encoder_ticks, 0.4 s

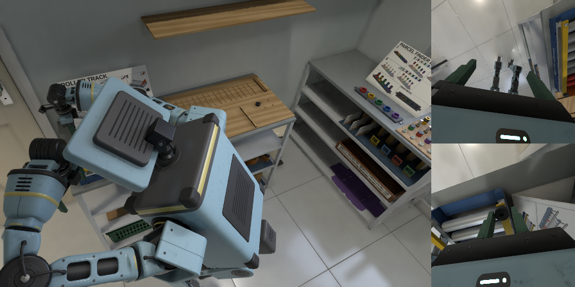R joints 120 23 -74 47 -102 99 -11, 688 -270 882, 0 0 -100, 55 -83 0, 36. L joints 153 35 -86 109 -59 101 -101, 413 129 1066, 0 0 -100, 0 -100 0, 110. Torso joints 320. Base. Camera -65 526 1880, 7 -66 -75, -98 -18 7
3417,2313,1202,2581,889,3176,1921,36,3788,2443,1069,3293,1376,3194,895,110,320,0,0,2048

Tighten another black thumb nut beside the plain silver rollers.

3426,2316,1178,2583,908,3165,1331,36,3788,2443,1069,3293,1376,3194,895,110,320,0,0,2048
